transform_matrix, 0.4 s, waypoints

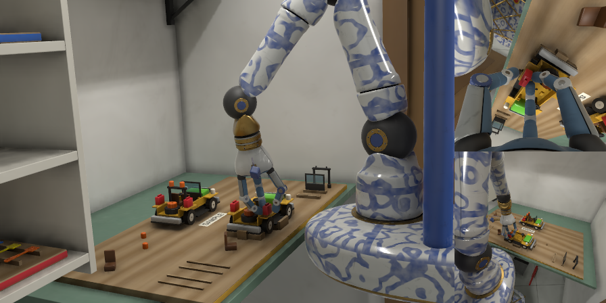R 337 46 80, -11 -15 -98, 99 -5 -10, 19, tips 0 -30 146, 10 6 146, -10 6 147. Base. Camera -203 1212 471, 46 -86 -20, -89 -46 -6
matrix: 0.033 0.994 -0.107 0.337 0.988 -0.048 -0.147 0.046 -0.152 -0.101 -0.983 0.080; gripper: 0.019; thumb: 0.000 -0.030 0.146; index: 0.010 0.006 0.146; middle: -0.010 0.006 0.147
base: 0.000 0.000 0.000

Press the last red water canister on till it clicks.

matrix: 0.016 0.976 -0.218 0.338 0.989 -0.047 -0.139 0.045 -0.146 -0.213 -0.966 0.080
